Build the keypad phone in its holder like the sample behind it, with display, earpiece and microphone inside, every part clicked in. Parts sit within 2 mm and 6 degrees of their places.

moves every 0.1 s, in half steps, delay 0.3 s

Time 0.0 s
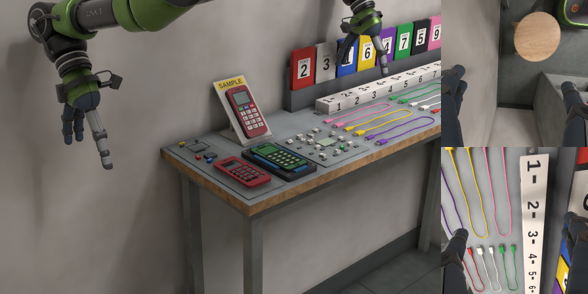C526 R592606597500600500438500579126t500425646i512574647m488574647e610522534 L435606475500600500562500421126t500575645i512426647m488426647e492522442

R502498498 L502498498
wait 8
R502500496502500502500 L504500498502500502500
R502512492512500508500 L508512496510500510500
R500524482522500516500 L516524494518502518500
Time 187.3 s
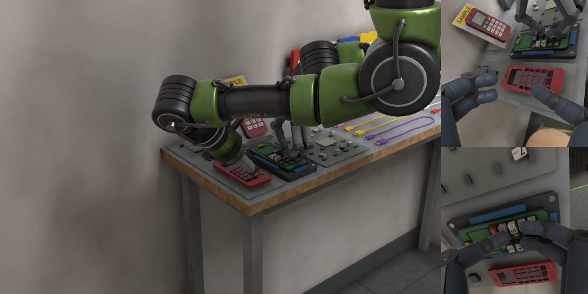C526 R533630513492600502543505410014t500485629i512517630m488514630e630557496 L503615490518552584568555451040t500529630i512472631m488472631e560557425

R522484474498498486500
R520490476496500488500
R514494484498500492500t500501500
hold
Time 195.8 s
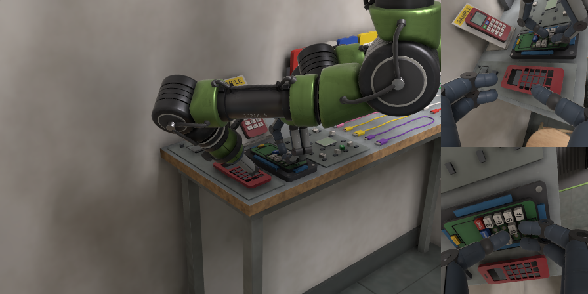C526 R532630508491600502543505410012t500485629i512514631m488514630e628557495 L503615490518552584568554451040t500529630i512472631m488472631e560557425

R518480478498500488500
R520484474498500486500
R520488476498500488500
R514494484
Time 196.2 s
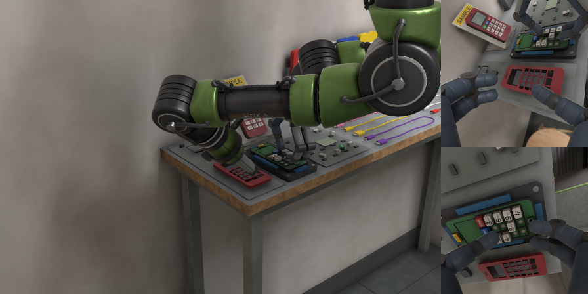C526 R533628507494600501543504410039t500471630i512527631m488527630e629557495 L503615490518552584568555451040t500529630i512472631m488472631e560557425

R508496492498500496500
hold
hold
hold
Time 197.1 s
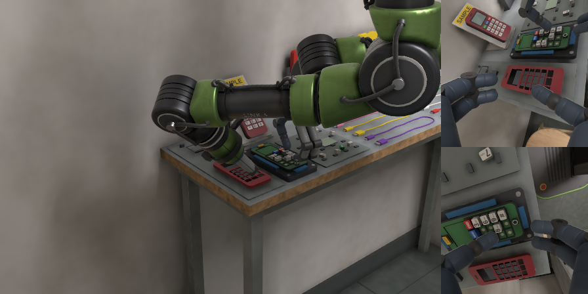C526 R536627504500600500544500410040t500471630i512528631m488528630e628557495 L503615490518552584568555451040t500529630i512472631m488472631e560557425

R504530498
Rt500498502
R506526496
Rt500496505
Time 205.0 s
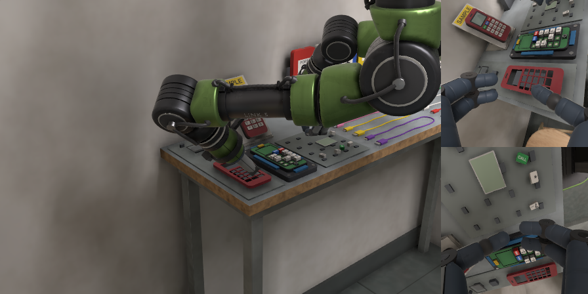C526 R548624529489599487540493409011t500486628i512514630m488514630e643557495 L503615490518552584568555451040t500529630i512472631m488472631e560557425

R556520568496506516500i500504502
R540520548498504512500t500498501
R522512526
hold
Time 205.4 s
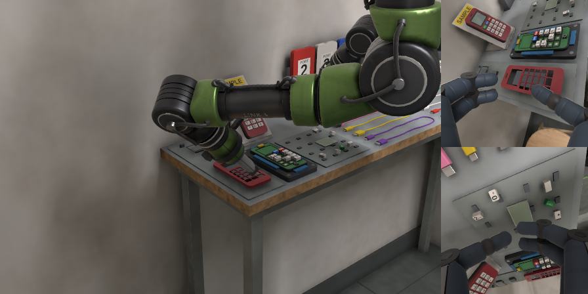C526 R559626544477596484537493407009t500487628i512512630m488513630e649556489 L503615490518552584568555451040t500529630i512472631m488472631e560557425

hold
hold
R500510498504494502500
R498522496506488504500
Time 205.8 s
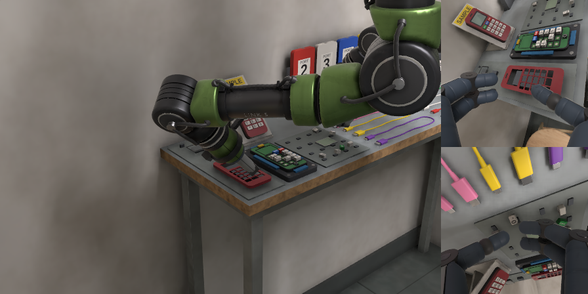C526 R564629551472594483535494407012t500485629i512514631m488514630e649556487 L503615490518552584568555451040t500529630i512472631m488472631e560557425

R498526496506488506500
R500522496
R500514496
hold
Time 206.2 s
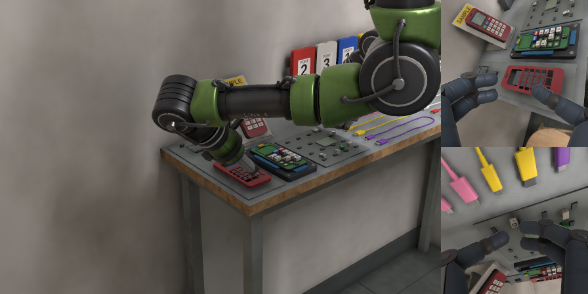C526 R564631550471594484539496408012t500485629i512514631m488514630e649556487 L503615490518552584568555451040t500529630i512472631m488472631e560557425

R500504498
hold
hold
Rt500504500i500496500m500496500
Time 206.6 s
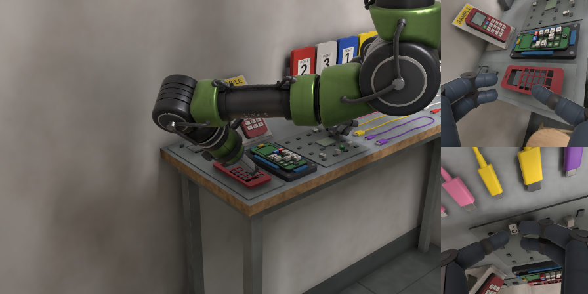C526 R564634550470594484541498409012t500485629i512514631m488514630e649556487 L503615490518552584568555451040t500529630i512472631m488472631e560557425

Rt500505500i500495500
Rt500505500i500495500m500496500
Rt500505500i500495500m500496500
Rt500505500i500495500m500496500
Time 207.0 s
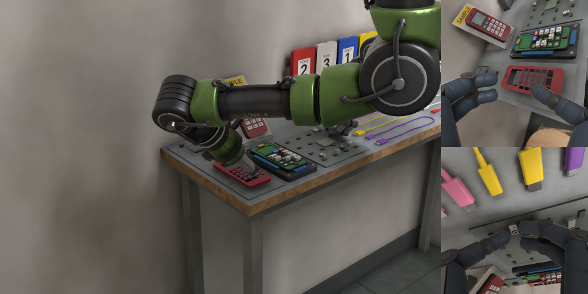C526 R564634550470594484541498409008t500487629i512512631m488512630e648556487 L503615490518552584568555451040t500529630i512472631m488472631e560557425

Rt500504500i500498499m500496500
Rt500501499m500501500
Rt500502498m500501500
R502498498
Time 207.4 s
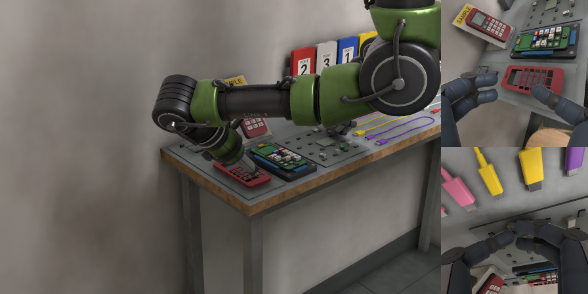C526 R564634550470594484541498409000t500491630i512509632m488507630e648556487 L503615490518552584568555451040t500529630i512472631m488472631e560557425

R504492498
R502484496
R488476480504500496500
R472472456506500494500
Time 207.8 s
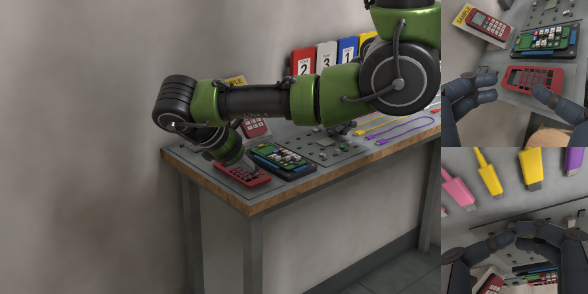C526 R564634550470594484541498409000t500491630i512509631m488508630e648556487 L503615490518552584568555451040t500529630i512472631m488472631e560557425

R452472430508500490500
R440474412510500488500
R432478402512500488500
R430484398512500486500
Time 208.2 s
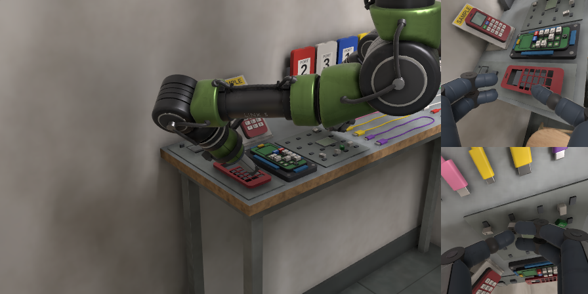C526 R560630544473596487541499409000t500491630i512509631m488508630e651556487 L503615490518552584568555451040t500529630i512472631m488472631e560557425

R430490398510500486500
R428494398510500486500
R428498396510500488500
R432502398510500488500
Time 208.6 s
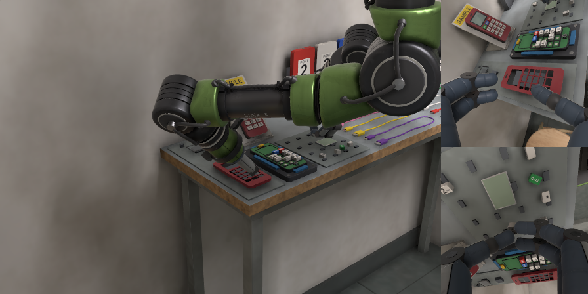C526 R550627529481598493541502409000t500491630i512509631m488508630e650556492 L503615490518552584568555451040t500529630i512472631m488472631e560557425

R444504416508500490500
R460506440506500492500
R480504468
R494502486
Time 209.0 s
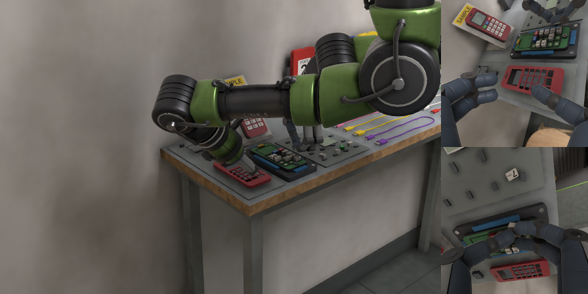C526 R537627512488599500541505409000t500491630i512509631m488508630e638557496 L503615490518552584568554451040t500529630i512472631m488472631e560557425

hold
R502498500500500500500
R502498500
R502500500
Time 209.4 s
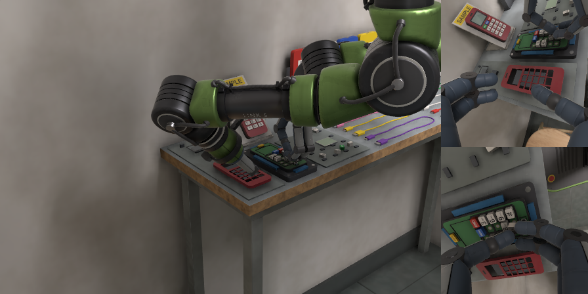C526 R533628506491600502541506409000t500491630i512509631m488508630e630557495 L503615490518552584568554451040t500529630i512472631m488472631e560557425

R502506500496498504500
R504512500492496510500
R506512500
R504510498t500501499i500499500
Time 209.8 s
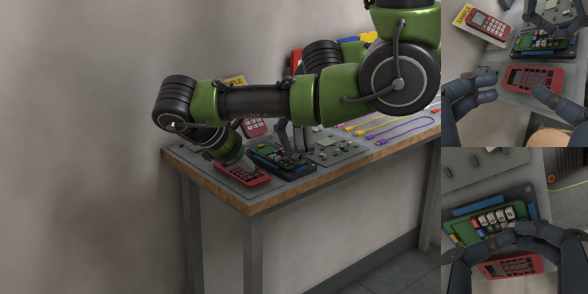C526 R533628506491600502541506409000t500491630i512509631m488508630e630557495 L503615490518552584568555451040t500529630i512472631m488472631e560557425

hold
Rt500499500i500501500m500501500
Rt500497500i500502500m500503500
R502500500t500496500i500504500m500504500
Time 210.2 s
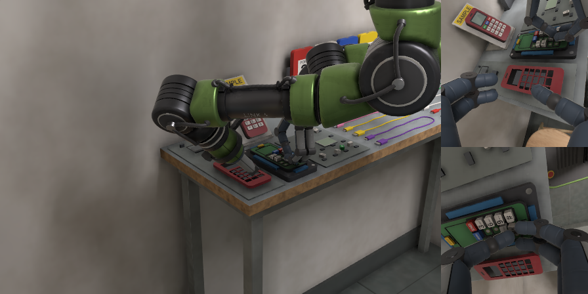C526 R534630506487599498543504410000t500491630i512509631m488508630e632557495 L503615490518552584568555451040t500529630i512472631m488472631e560557425

Rt500494500i500505499m500505500
hold
Rt500495501i500502500
R502498500t500492501i500503500m500504500
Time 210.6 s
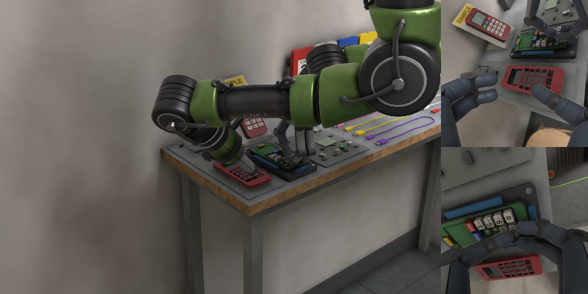C526 R533630506487599498543504410005t500489629i512512631m488511630e632557495 L503615490518552584568555451040t500529630i512472631m488472631e560557425

R502492500t500483500i500511500m500512500
R504486498t500480500i500513500m500514500
R510482488500500492500t500488500i500511500
R518480478502500484500t500498500
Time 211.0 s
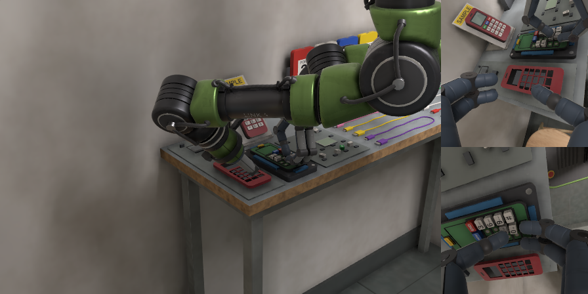C526 R534630506487599499543504410016t500482629i512515631m488515630e632557495 L503615490518552584568555451040t500529630i512472631m488472631e560557425

R520482472502500480500t500503500
R518488474502500480500
R512494482t500502500
hold
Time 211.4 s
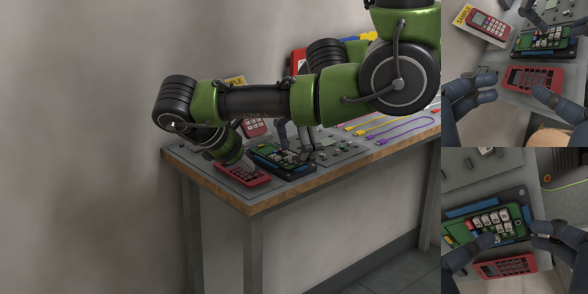C526 R535627504493600499543502410042t500468629i512528631m488528630e632557495 L503615490518552584568555451040t500529630i512472631m488472631e560557425

hold
R504498500
hold
R502500500500502500500
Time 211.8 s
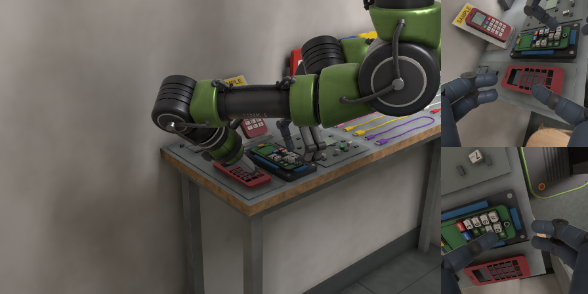C526 R537626501500600500543500410040t500471629i512528631m488528630e630557495 L503615490518552584568554451040t500529630i512472631m488472631e560557425

R500510496500512500500
R498520494502524500500
R498522492502522500500
R500516496500510500500
R504510498500490500500
R508506502500476500500
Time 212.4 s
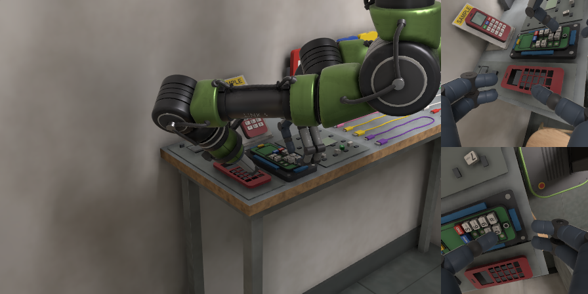C526 R537628501500600500537500407040t500471629i512528631m488528630e628557494 L503615490518552584568555451040t500529630i512472631m488472631e560557425

R510506500500478500500
R508510500
R506520500t500499501
R504532500
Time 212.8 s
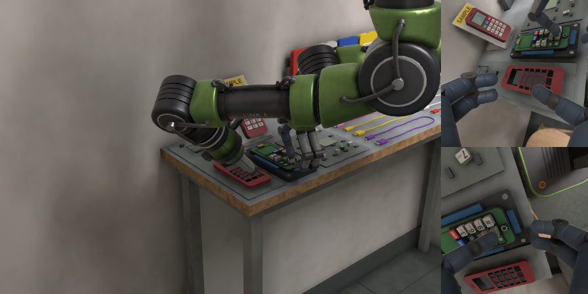C526 R537630500500600501538501408040t500471629i512528631m488528630e628556494 L503615490518552584568554451040t500529630i512472631m488472631e560557425

R506532498t500498503
hold
Rt500496506
hold
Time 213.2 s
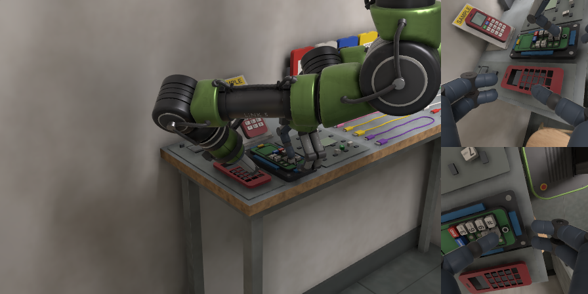C526 R537631501499600502543502410038t500473626i512528631m488528630e629556494 L503615490518552584568555451040t500529630i512472631m488472631e560557425

Rt500495507
R506522496
R508502496t500494508
R510484498t500499505i500496500m500496500
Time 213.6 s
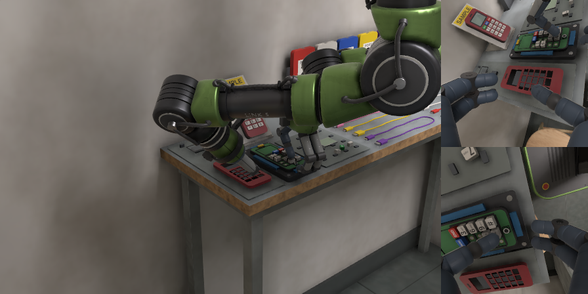C526 R537631501498600503543503410038t500473626i512528631m488528630e629556494 L503615490518552584568555451040t500529630i512472631m488472631e560557425

R526476516492500502500t500510502i500488500m500488500
R546476540492504510500t500513499i500488500
R570480564492506518500t500503498i500498500m500499500
R588490578494508524500t500510494i500494497m500494497
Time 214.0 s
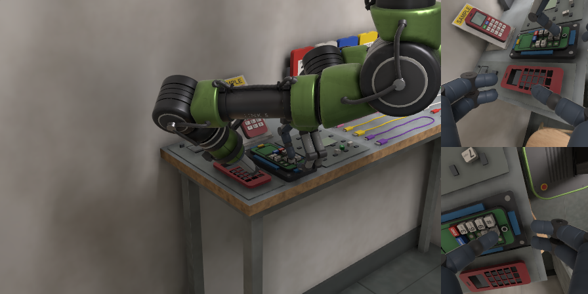C526 R538630501499600502543502410037t500472631i512526631m488526630e629557494 L503615490518552584568555451040t500529630i512472631m488472631e560557425

R598498586494508526500t500504499i500496500m500497500
R594506584496508526500t500508496i500494498m500494498
R576512568496508522500t500514491i500488495m500488495
R554516548498506516500t500500501i500499500m500499500
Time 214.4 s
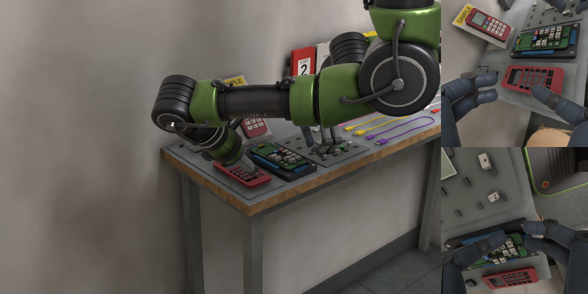C526 R549627512488599497539502408016t500484628i512517629m488517629e645557496 L503615490518552584568555451040t500529630i512472631m488472631e560557425

R530512526t500505499i500495499m500495499
Rt500491507i500505504m500505504
Rt500493504
hold
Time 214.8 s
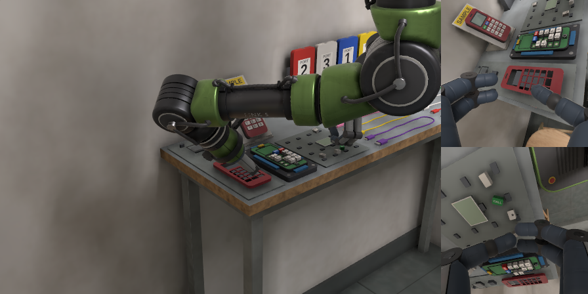C526 R561629523476597495535504406001t500492625i512510628m488510628e662554491 L503615490518552584568555451040t500529630i512472631m488472631e560557425

hold
R502510498500496500500i500501500
R500522498498492500500
R500526498498492500500
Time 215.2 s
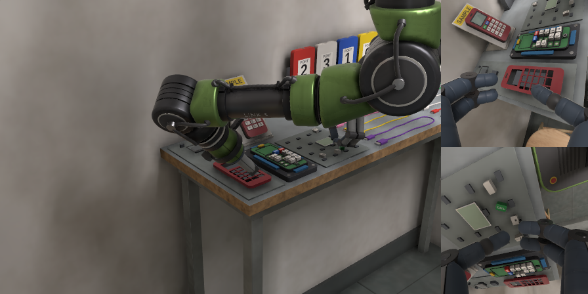C526 R562629524476597495535504406012t500485629i512513631m488514631e663554490 L503615490518552584568555451040t500529630i512472631m488472631e560557425

R500522498
R500516498
Rt500504500i500496500m500496500
Rt500505500i500495500m500495500
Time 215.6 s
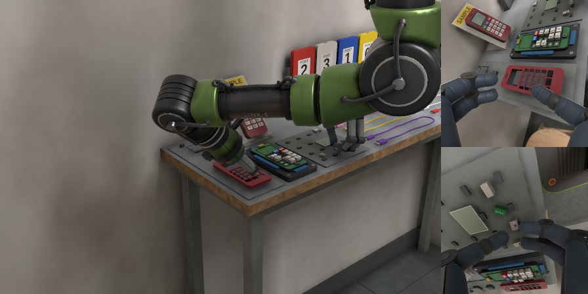C526 R562633524476597494538503408012t500485629i512514631m488514631e662554489 L503615490518552584568555451040t500529630i512472631m488472631e560557425

Rt500505500i500495500m500495500
Rt500505500i500495500m500495500
Rt500505500i500495500m500495500
Rt500503500i500498500m500498500
